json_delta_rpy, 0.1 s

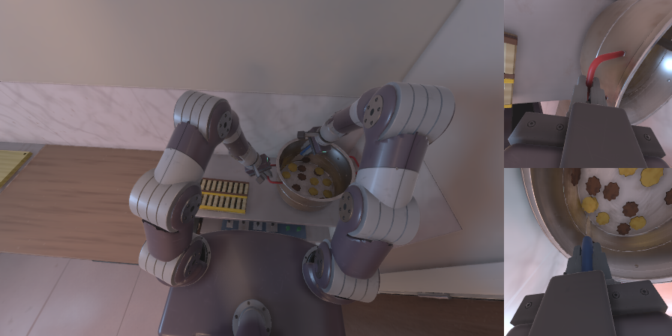R 508 -180 1026, 26 23 -94, -90 -30 -32, 18. L 423 -30 947, 11 -49 -87, 17 -85 50, 9. Base. Camera 14 6 1616, 55 5 -84, 9 -100 0

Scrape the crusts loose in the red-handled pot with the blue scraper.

{"right": {"position": {"x": -1.0, "y": 1.8, "z": 1.9}, "rotation": {"roll": 2.1, "pitch": 2.2, "yaw": -6.1}, "grip": 0.00}, "left": {"grip": 0.00}}
